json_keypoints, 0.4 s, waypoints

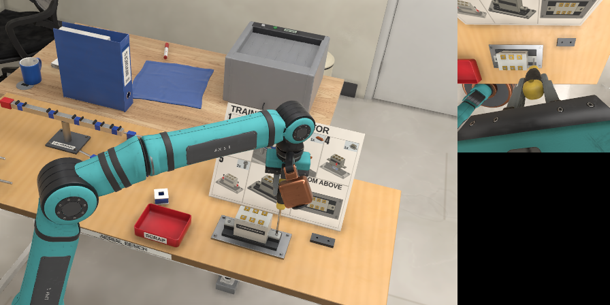R 558 -501 216, 0 0 -100, 34 -94 0, 31. Camera -531 -771 1230, 72 29 -63, 41 -91 6
{"arm": {"points": [557.7, -500.5, 336.0, 549.3, -477.0, 215.9, 566.4, -525.0, 216.1]}}

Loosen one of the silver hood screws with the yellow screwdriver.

{"arm": {"points": [558.7, -500.4, 332.8, 568.9, -481.8, 212.8, 548.4, -518.0, 212.7]}}
